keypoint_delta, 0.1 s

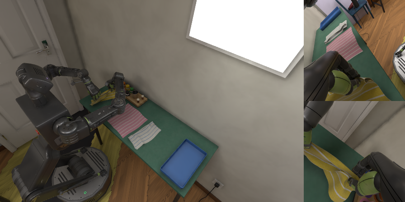R -302 985 1064, 0 100 0, -73 0 68, 0, tips 18 43 122, 20 59 126, 5 53 127, -13 48 122, -28 49 109. L -419 979 939, 0 100 0, -74 0 67, 0, tips 15 -39 124, 20 -52 126, 5 -48 125, -13 -47 122, -28 -49 109. Base. Camera 1076, 3 72 69, 100 -5 0

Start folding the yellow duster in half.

R500500500t499516493i500485494m500490495r500501500l500500500 L500500500t503479491i500518493m500506497r500499500l500500500 B500500500
